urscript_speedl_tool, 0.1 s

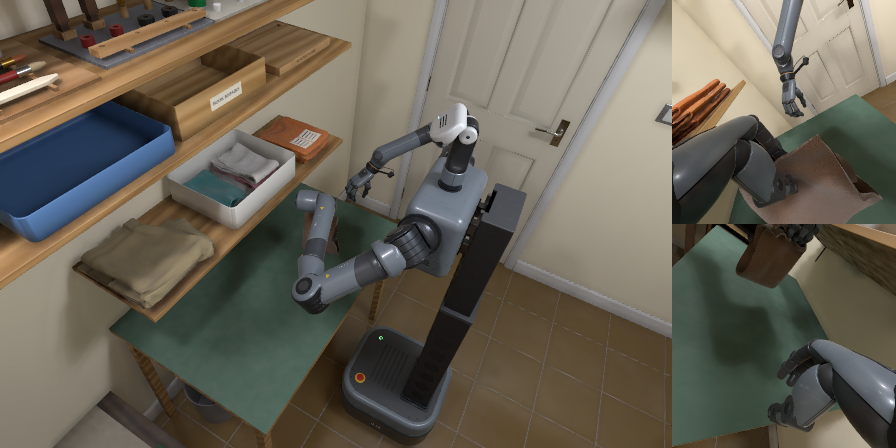R 187 1269 1445, -1 100 1, -90 0 -44, 36, tips 17 21 124, 26 73 125, 6 73 124, -15 73 121. L 20 1125 1162, 4 99 13, -27 13 -95, 6, tips 15 -24 123, 23 -46 123, 6 -46 124, -13 -47 121. Base. Camera 1365, 5 71 70, 100 -7 0

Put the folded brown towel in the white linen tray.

speedl(in_tool([0.000, 0.000, 0.000, 0.00, 0.00, 0.00]), a=5) # right
rq_move(159) # right
set_thumb([0.000, 0.000, 0.000]) # right
set_index([0.000, 0.000, 0.000]) # right
set_middle([0.000, 0.000, 0.000]) # right
set_ring([0.000, 0.000, 0.000]) # right
speedl(in_tool([0.000, 0.000, 0.000, 0.03, -0.01, -0.01]), a=5) # left
rq_move(255) # left
set_thumb([0.000, 0.000, 0.000]) # left
set_index([0.000, 0.000, 0.000]) # left
set_middle([0.000, 0.000, 0.000]) # left
set_ring([0.000, 0.000, 0.000]) # left
set_base([0.000, 0.000, 0.00])
